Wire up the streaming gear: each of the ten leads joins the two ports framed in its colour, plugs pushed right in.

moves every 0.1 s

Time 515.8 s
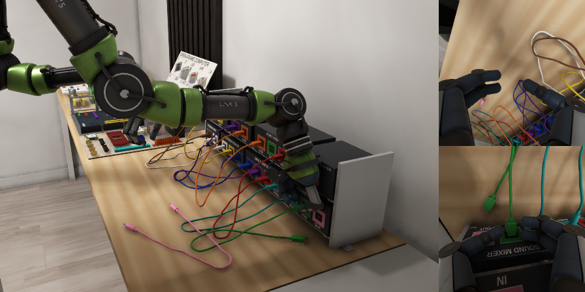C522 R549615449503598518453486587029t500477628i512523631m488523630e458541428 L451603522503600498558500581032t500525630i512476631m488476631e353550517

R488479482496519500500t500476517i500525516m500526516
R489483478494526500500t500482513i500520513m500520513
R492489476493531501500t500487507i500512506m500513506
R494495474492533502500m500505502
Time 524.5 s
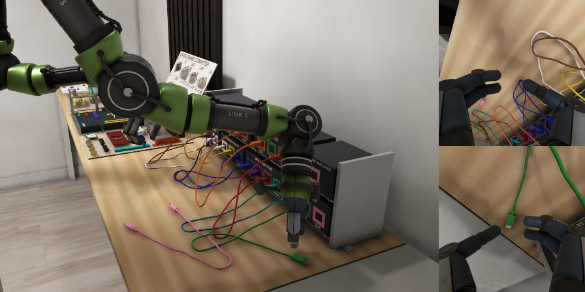C522 R543619423505600499523500597031t500475630i512524631m488524631e463539424 L451603522503600498558500581032t500525630i512476631m488476631e353550517

R500495507t500502500i500498500m500498500
Rt500506497i500496498m500496498
Rt500501500i500498500m500498500
Rt500507497i500496499m500495499
Rt500499501i500500501m500500501
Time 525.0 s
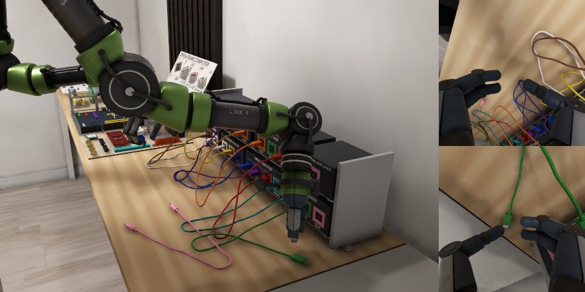C522 R543619424505600499523500597024t500480629i512521630m488520630e463538425 L451603522503600498558500581032t500525630i512476631m488476631e353550517

hold
R500501499500502499500t500495502i500502501m500503501
R501503498500506499500m500502500
R502506495499512499500t500498500
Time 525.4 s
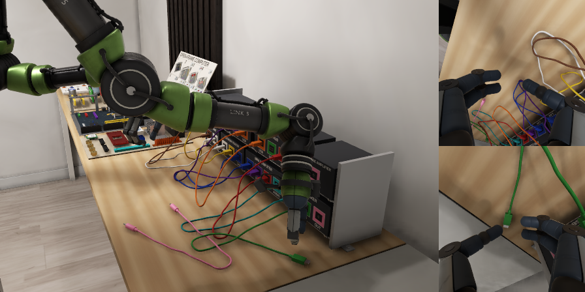C522 R544620424506600499527499596027t500477630i512521631m488522631e464538425 L451603522503600498558500581032t500525630i512476631m488476631e353550517

R503509493499517498500i500501500
R502514493499516498500
R502519495500511499500
R501521497
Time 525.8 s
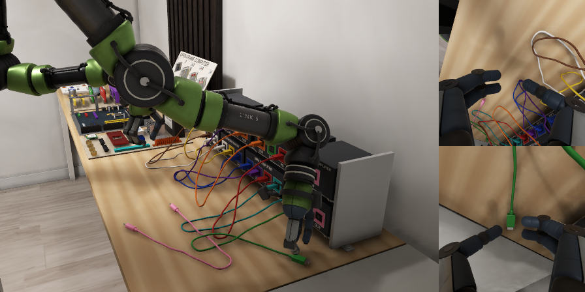C522 R545624422507600497541500591028t500477630i512522631m488522631e470534425 L451603522503600498558500581032t500525630i512476631m488476631e353550517

R500519499500501500500
R499515500
R498510500
R498508500
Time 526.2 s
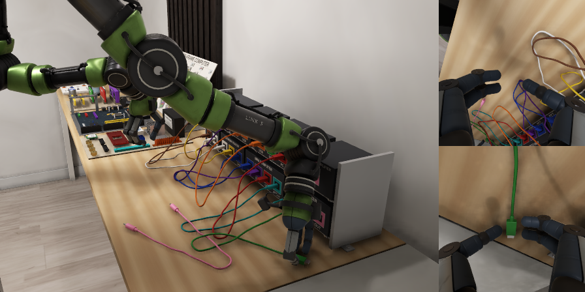C522 R545630421507600497542500591028t500477630i512522631m488522631e476530426 L451603522503600498558500581032t500525630i512476631m488476631e353550517

R499507500
R499506500
hold
hold
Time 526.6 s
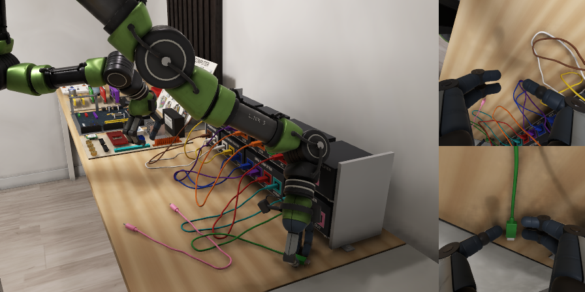C522 R545632421507600497542500591028t500477628i512522630m488522631e480526426 L450603522503600498558500581032t500525630i512476631m488476631e353550517

hold
R498503501
Rt500499502
Rt500503502i500497501m500496500
R498502500t500504501i500496501m500495500
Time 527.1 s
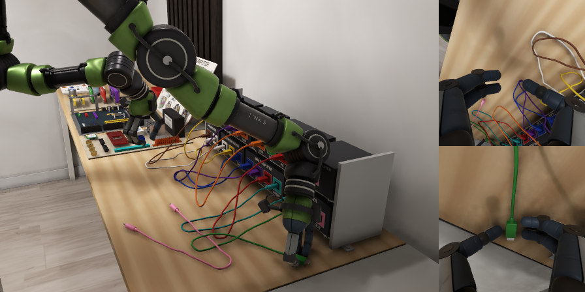C522 R545632421507600496542501591026t500478629i512521630m488520631e480526426 L451603522503600498558500581032t500525630i512476631m488476631e353550517

Ri500495500m500495500
R498501500t500504501i500495500m500495500
Rt500504501i500495500m500495500
Rt500504501i500495500m500495500
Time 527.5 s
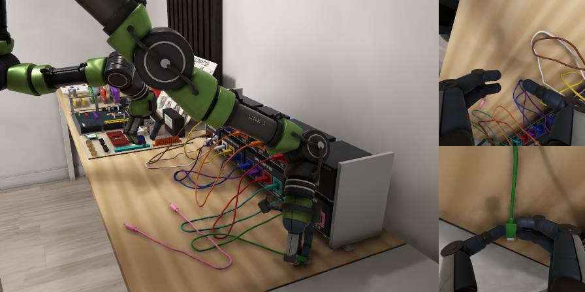C522 R545632421507600497542500591016t500482629i512516630m488515631e479527426 L451603522503600498558500581032t500525630i512476631m488476631e353550517

R498501501t500504501i500495500m500495500
Rt500499501i500501500m500495500
Rt500502499i500498499m500498499
Rt500508496i500494497m500495497
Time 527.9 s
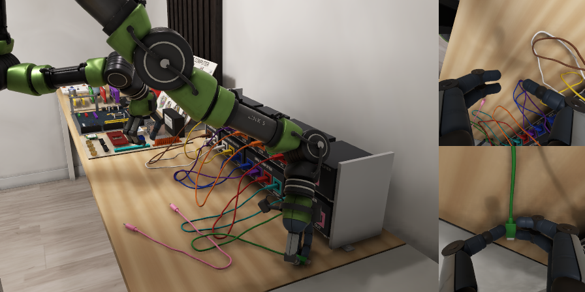C522 R545632421507600497542500591013t500483629i512514631m488512631e479527426 L451603522503600498558500581032t500525630i512476631m488476631e353550517

Rt500513493i500490495m500492495
Rt500513492m500491494
Rt500512493i500490495
hold
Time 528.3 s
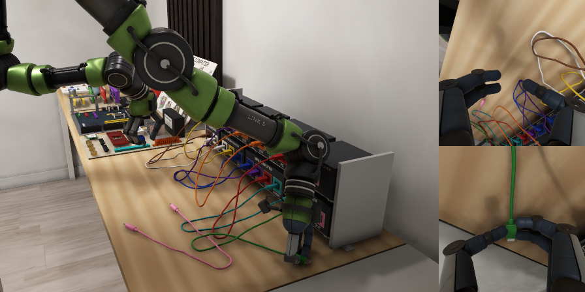C522 R546632421507600497542500591010t500485627i512513630m488512630e479527426 L451603522503600498558500581032t500525630i512476631m488476631e353550517

hold
R497498500t500506497i500495498m500495498
R497497500t500500499i500499500m500499500
R497496500t500498500i500501500m500501500
Rt500497500i500503500m500503500
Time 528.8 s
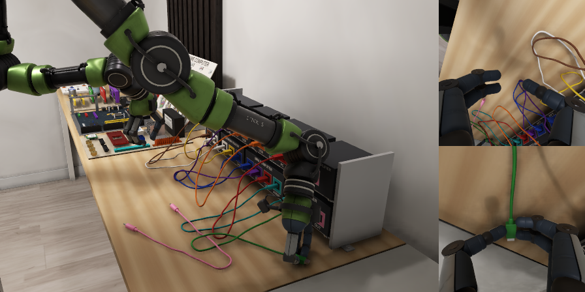C522 R545631421507600497542500591013t500483628i512514631m488512631e477529426 L451603522503600498558500581032t500525630i512476631m488476631e353550517

R497497501t500497500i500503500m500503500
R496499501
R496501501i500503500m500504500
R498502501t500500501m500504500
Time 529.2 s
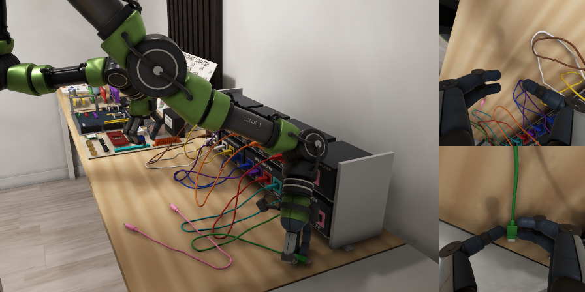C522 R544631422507600497542500591018t500481628i512517631m488515631e476530426 L451603522503600498558500581032t500525630i512476631m488476631e353550517

R499502500t500500501
hold
Rt500499501
hold
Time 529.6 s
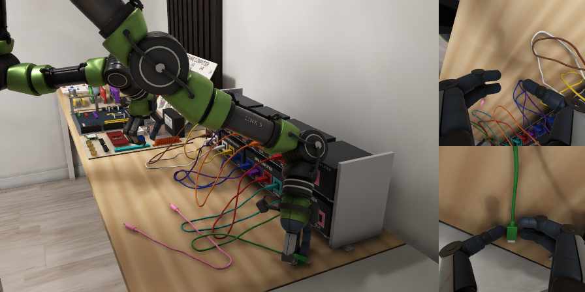C522 R544632422507600497542500591020t500481628i512518630m488519631e477529426 L451603522503600498558500581032t500525630i512476631m488476631e353550517

Rt500499502i500501501
hold
Rt500503502i500496501m500495500
Rt500504501i500495500
Ri500495500m500495500
Rt500505501i500495500m500495500
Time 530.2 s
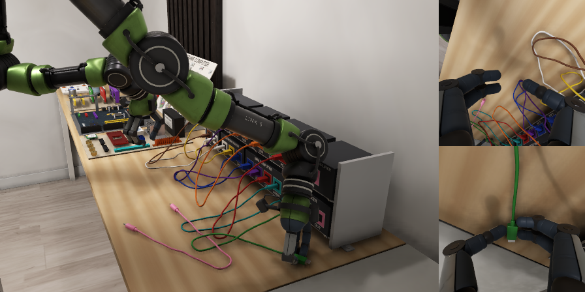C522 R544632421507600497542500591013t500484629i512514631m488515631e477529426 L451603522503600498558500581032t500525630i512476631m488476631e353550517

Rt500504501i500495500m500497500
Rt500499501i500498500m500500499
Rt500504497i500497498m500496497
R498501501t500509494i500493496m500491495
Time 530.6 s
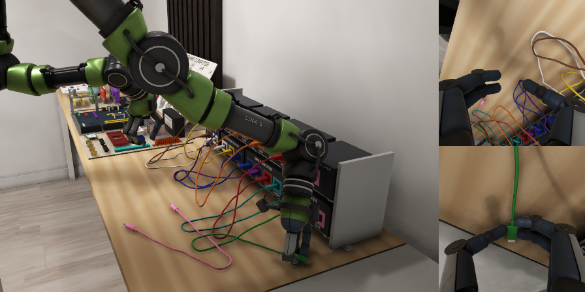C522 R544631421507600497542500591011t500485629i512512631m488514631e477529426 L451603522503600498558500581032t500525630i512476631m488476631e353550517

Rt500513491i500491494m500489494
R498500500i500491495
R498500500t500512493
R498501500t500511494
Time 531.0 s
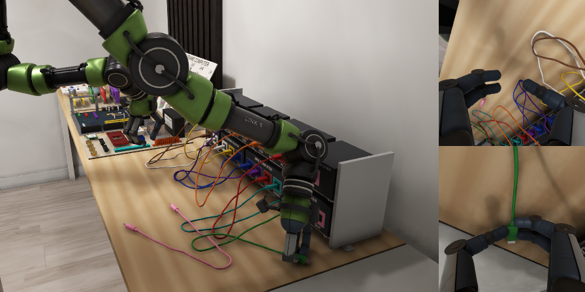C522 R545632422507600497542500591008t500487627i512511630m488513630e476529426 L451603522503600498558500581032t500525630i512476631m488476631e353550517

hold
hold
hold
hold
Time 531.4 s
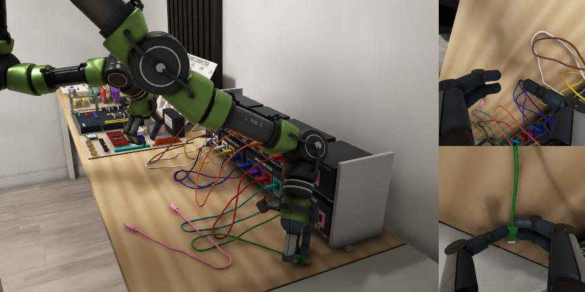C522 R545632422507600497542500591008t500487627i512511629m488513630e477529426 L451603522503600498558500581032t500525630i512476631m488476631e353550517

hold
hold
R498494500
R496486500
R490475503500498500500
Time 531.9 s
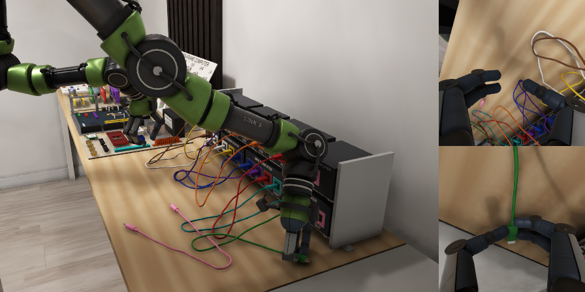C522 R544631422507600497542500591007t500488627i512511630m488513631e474531426 L451603522503600498558500581032t500525630i512476631m488476631e353550517

R481466506500495499500
R469461513501491499500
R460457520502487499500
R455457527502484499500
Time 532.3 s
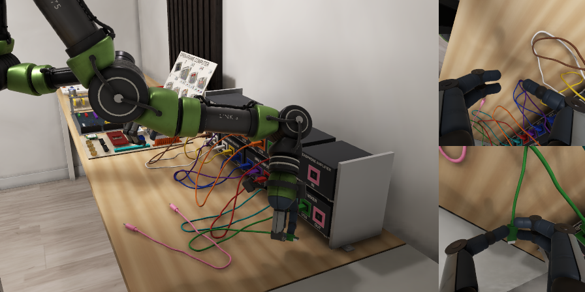C522 R536618425508600499534498594007t500488627i512511630m488513631e455543424 L451603522503600498558500581032t500525630i512476631m488476631e353550517

R454458531502481499500
R457462537503479499500
R460465542503477499500
R464470547504476500500
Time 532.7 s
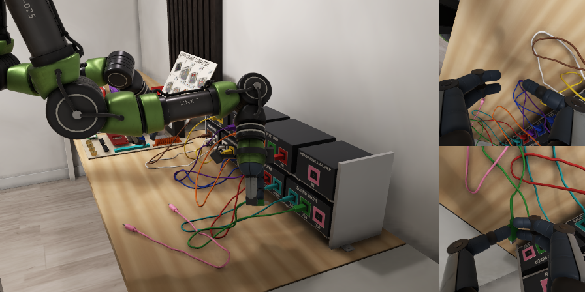C522 R521605438509600504511495599004t500490625i512510630m488513632e437549423 L451603522503600498558500581032t500525630i512476631m488476631e353550517

R467473551504476500500
R471477555504476500500
R474479557504476500500
R482476555504476501500
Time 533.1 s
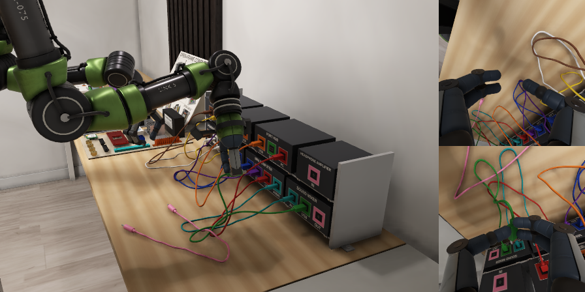C522 R511597456508599510482491598004t500491625i512510630m488514632e430550423 L451603522503600498558500581032t500525630i512476631m488476631e353550517

R492473551504477501500i500492495m500488492
R512477546504479501500
R531487543503481501500
R540503535503484501500
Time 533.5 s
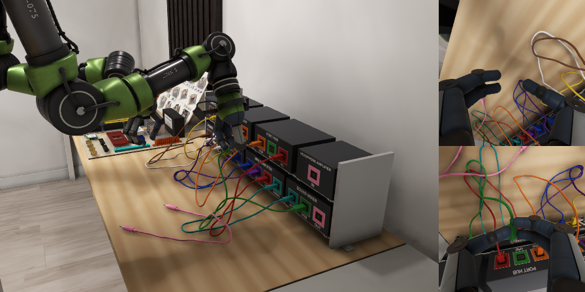C522 R511590471504599515460488591004t500491625i512510630m488514632e436548429 L451603522503600498558500581032t500525630i512476631m488476631e353550517

R537515528502487500500
R530520519502492500500
R523518512
R514511506
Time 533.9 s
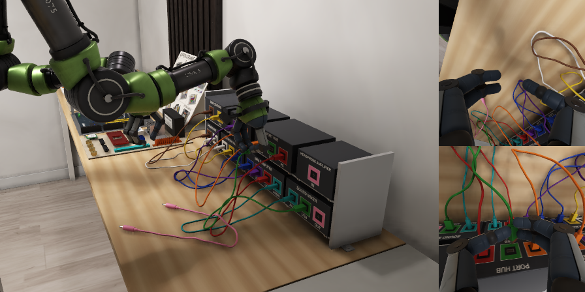C522 R525595481500599517448485584004t500491625i512510630m488514632e445544436 L451603522503600498558500581032t500525630i512476631m488476631e353550517

R507505503
hold
R500500500
hold
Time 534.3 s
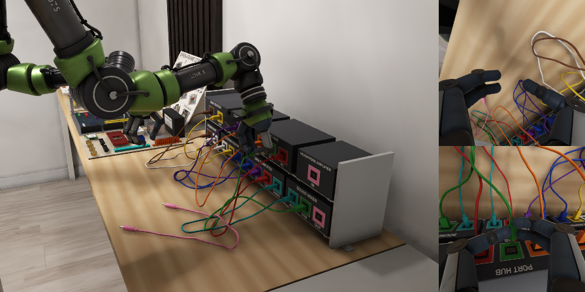C522 R527596482500598518448485584004t500491625i512510630m488514632e447544437 L451603522503600498558500581032t500525630i512476631m488476631e353550517

hold
R499499499500499500500
hold
hold
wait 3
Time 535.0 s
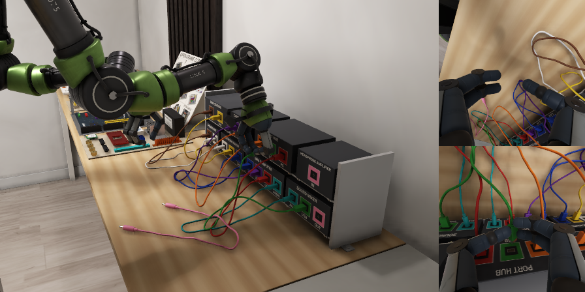C522 R526596482500598518447485583004t500491625i512510630m488514632e447544436 L451603522503600498558500581032t500525630i512476631m488476631e353550517

R492498496
R483496490500501500500
R473495481501505500500
R467495471502508501500
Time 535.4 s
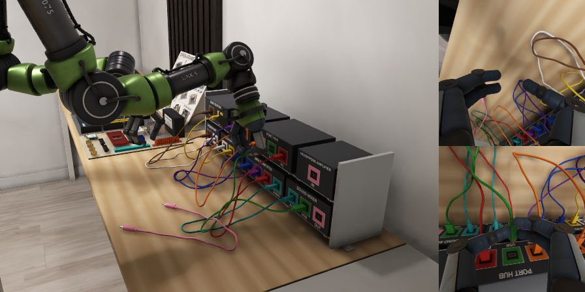C522 R522596479501598518448485584004t500491625i512510630m488514632e443546434 L451603522503600498558500581032t500525630i512476631m488476631e353550517

R471497460504512502500
R480501452505515502500
R491505446505518502500
R499508445506519502500
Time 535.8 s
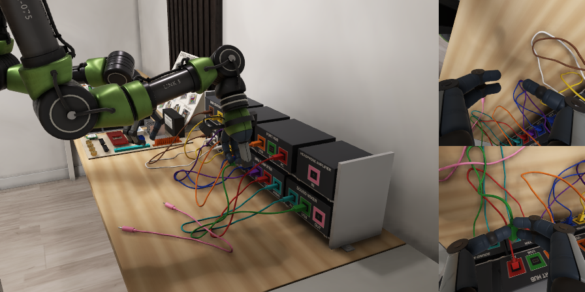C522 R515596464502597523463479591004t500491625i512510630m488514632e433549424 L451603522503600498558500581032t500525630i512476631m488476631e353550517

R507512446506521502500
R512517448507522502500
R518522452507522501500
R522525455507522500500
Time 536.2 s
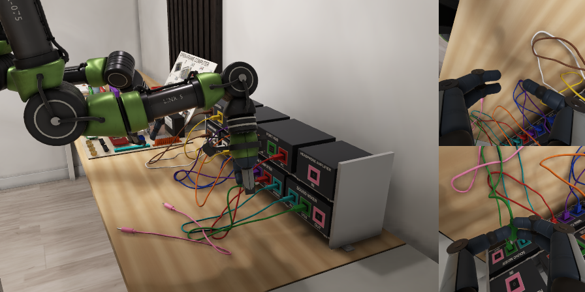C522 R520602445507595531490470595004t500491625i512510630m488514632e431550420 L451603522503600498558500581032t500525630i512476631m488476631e353550517

R525526457506522499500
R526528459506521499500
R527530463506520499500
R527534467505519499500t500507497m500487492
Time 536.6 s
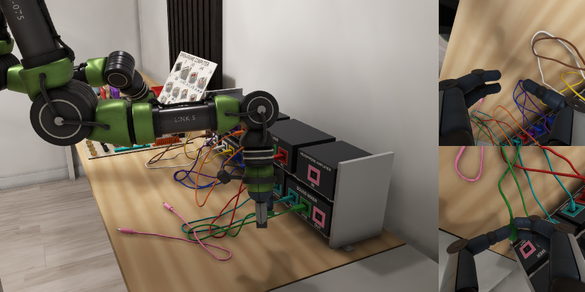C522 R529612431516592535514462592004t500491625i512510630m488514632e436549418 L451603522503600498558500581032t500525630i512476631m488476631e353550517

R525537475504516498500
R521539483503513498500
R515536491502509498500
R508531495501506499500
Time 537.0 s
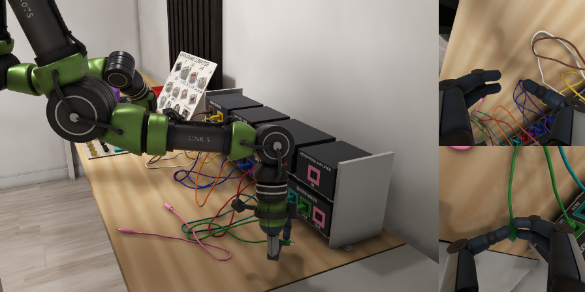C522 R537626425523590536526459587004t500490625i512510630m488514632e444547416 L451603522503600498558500581032t500525630i512476631m488476631e353550517

R503522498
R500513499t500506498i500494497m500490494
R499506500t500502499i500498499m500497498
Rt500499500i500501500m500501500
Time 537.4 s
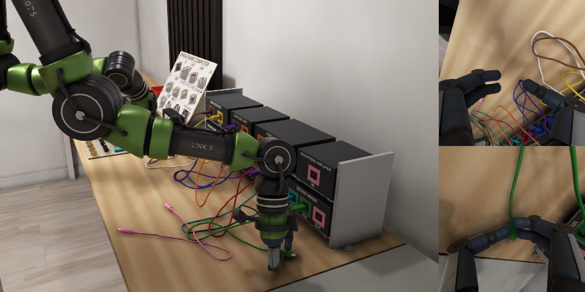C522 R538630425523590536528458587005t500490626i512510630m488514632e447546416 L451603522503600498558500581032t500525630i512476631m488476631e353550517

Rt500498500i500502500m500502500
Rt500496500i500504500m500504500
Rt500496500i500505500m500505500
Ri500505500m500504499
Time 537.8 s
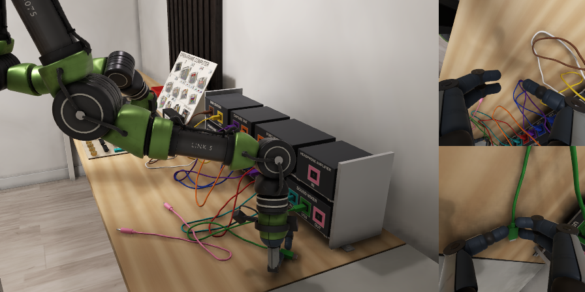C522 R537631425523590536528459587013t500486626i512514630m488518632e447546416 L451603522503600498558500581032t500525630i512476631m488476631e353550517

Rt500496502i500504500m500502499
R499499500499500501500t500494503i500505501m500502499
R499499501490501506500t500493503i500505501m500503499
R500499502479502511500t500493502
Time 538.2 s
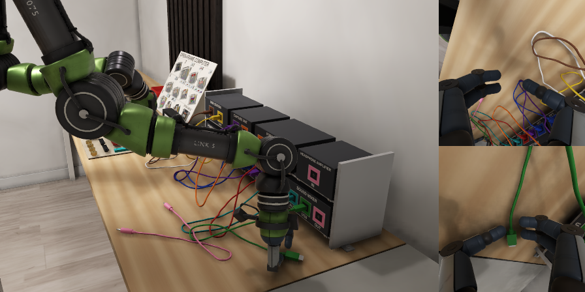C522 R537630425520593530529465589021t500482627i512520631m488521631e448546417 L451603522503600499558500581032t500525630i512476631m488476631e353550517

R501498504471503515500t500493502
R502497504470503515500t500494503
R501496503478502511500t500495503i500501500
R500496501t500500501
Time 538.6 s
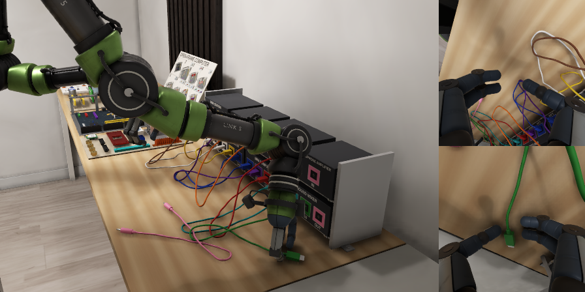C522 R538630426506600500535498594029t500475631i512521631m488522631e463539425 L451603522503600498558500581032t500525630i512476631m488476631e353550517

hold
Rt500502499
hold
hold
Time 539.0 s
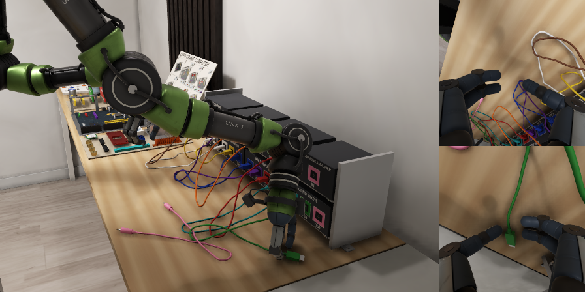C522 R537630425505600498535500594028t500477630i512521631m488522631e464538426 L451603522503600499558500581032t500525630i512476631m488476631e353550517

hold
hold
hold
R501499498500498500500
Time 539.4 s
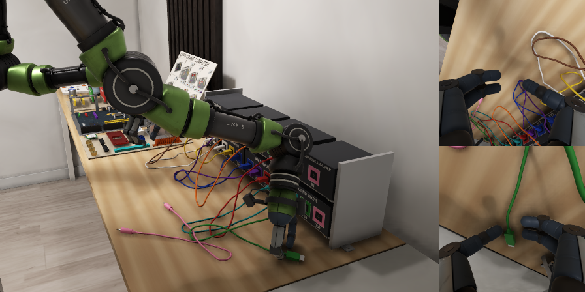C522 R538630425505600498535500594028t500477630i512521631m488522631e464538426 L451603522503600498558500581032t500525630i512476631m488476631e353550517

R504500496500497500500
R508501494
R510502493
R510501494
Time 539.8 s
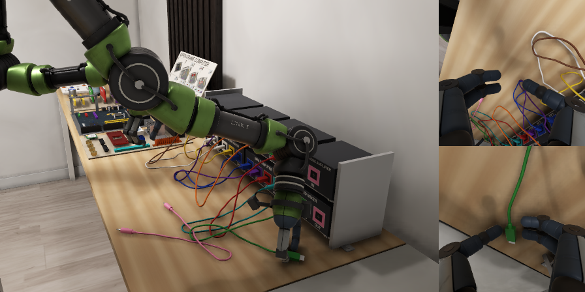C522 R540631423505600498533500594028t500477630i512521631m488522631e467536425 L451603522503600498558500581032t500525630i512476631m488476631e353550517

R507501495
R504503497
R501505498
R500504499
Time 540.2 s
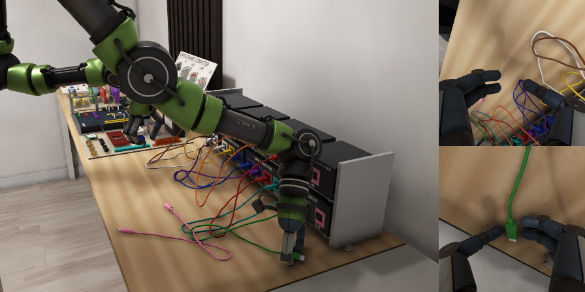C522 R542632422505600498533500594027t500478629i512521631m488522631e471533426 L451603522503600498558500581032t500525630i512476631m488476631e353550517

hold
hold
hold
R498500500
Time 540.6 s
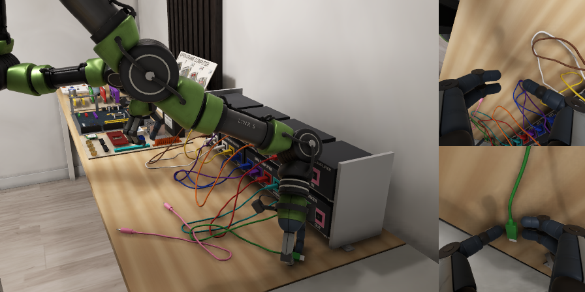C522 R542632422505600498533500594027t500478628i512521630m488522631e472532426 L451603522503600498558500581032t500525630i512476631m488476631e353550517

R498498500t500499502
R497498500
hold
R497500500t500499501
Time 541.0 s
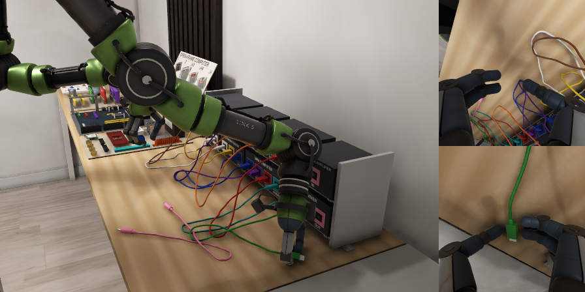C522 R542631422505600498533500594027t500478630i512522631m488522631e471534425 L451603522503600498558500581032t500525630i512476631m488476631e353550517

R498502500
hold
hold
R498502500t500498501
hold
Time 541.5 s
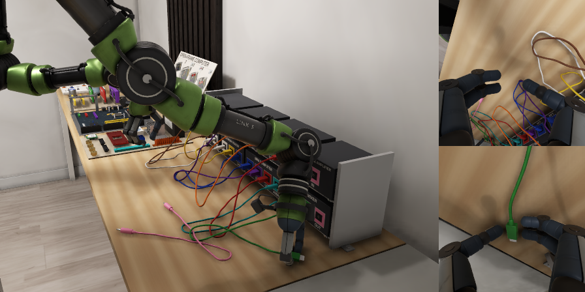C522 R542631422505600498533500594027t500478629i512522631m488522631e471533426 L451603522503600498558500581032t500525630i512476631m488476631e353550517

hold
Rt500503501i500496500m500496500
Rt500504501i500495500m500495500
Rt500505500i500495500m500495500
Rt500505500i500495500m500495500
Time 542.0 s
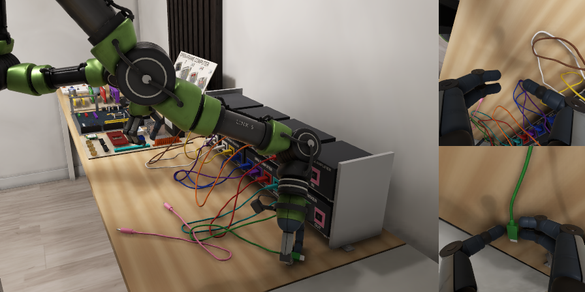C522 R542632422505600498533500594020t500481629i512518631m488518631e471534425 L451603522503600498558500581032t500525630i512476631m488476631e353550517

R499501501t500505500i500495500m500495500
Ri500495500m500495500
Rt500499500i500499499m500499499
Rt500504497i500497497m500496497
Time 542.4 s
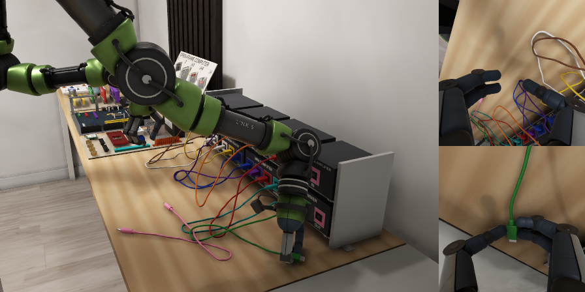C522 R542632422505600498533500594013t500484629i512514631m488514631e471534426 L451603522503600498558500581032t500525630i512476631m488476631e353550517

Rt500509494i500493495m500493495
Rt500512493i500491495m500491495
R499500500
R499500500t500508496i500493497
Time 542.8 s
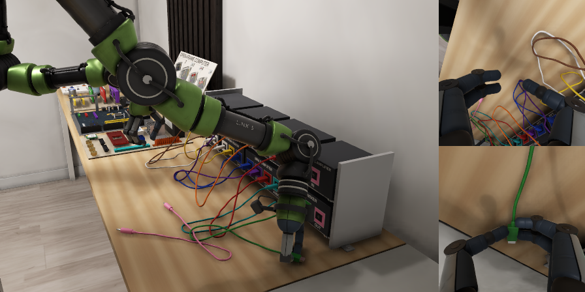C522 R542632422505600498533500594009t500487626i512513629m488514630e471534426 L451603522503600498558500581032t500525630i512476631m488476631e353550517

R499501500
hold
Rt500509496i500492497m500491496
Rt500509495
hold
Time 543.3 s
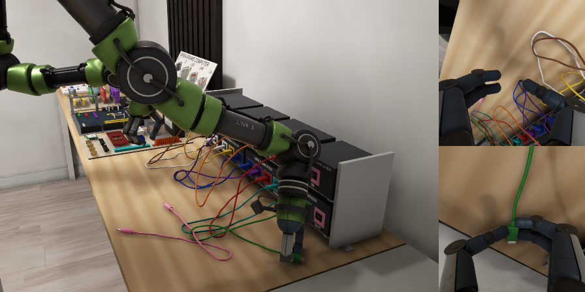C522 R542632423505600499533500594008t500487626i512512629m488513630e471533426 L451603522503600498558500581032t500525630i512476631m488476631e353550517

R499502499
hold
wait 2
R498497500499499500500
R497492500499498500500
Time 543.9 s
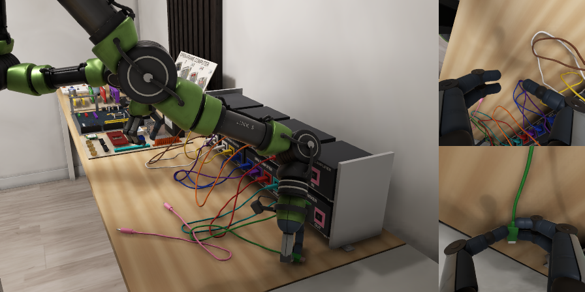C522 R542632423505600499533500595008t500487626i512512629m488513630e471533426 L451603522503600498558500581032t500525630i512476631m488476631e353550517

R494485502500497500500
R492480503500495500500
R487479506500494500500
R484479507500493500500
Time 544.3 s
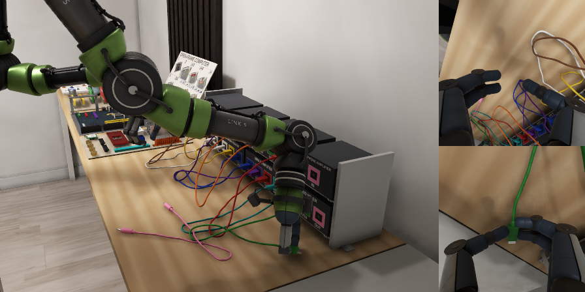C522 R540627423505600498528500596008t500488626i512512630m488514630e463539425 L451603522503600498558500581032t500525630i512476631m488476631e353550517

R484481508500493500500
R485484507500494500500
R488487506500495500500
R491490504
